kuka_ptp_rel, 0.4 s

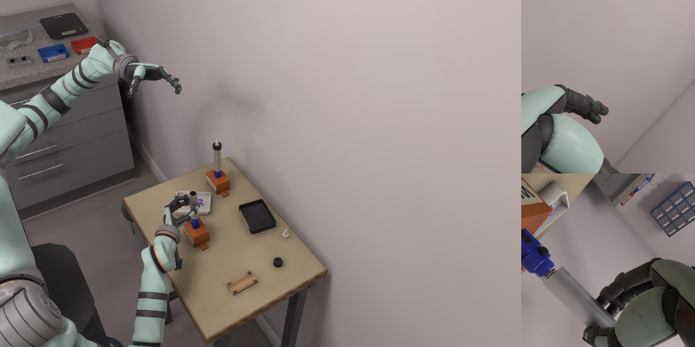R joints 27 22 -35 118 24 -30 -68, 511 8 968, 98 18 1, -18 98 2, 16, tips 14 25 104, 20 54 105, 5 54 104. L joints 69 59 -17 108 -83 51 -119, 470 74 1316, -31 -95 -4, -95 31 -3, 81, tips 13 10 103, 18 -89 104, 3 -89 105. Torso joints 225. Base. Camera 173 -765 1905, 42 58 -70, 84 -55 5

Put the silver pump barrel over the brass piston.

R: PTP_REL {A1 -0.55, A2 0.05, A3 -0.44, A4 -0.89, A5 -0.72, A6 1.62, A7 -0.61}
R: GRIP(1.4)
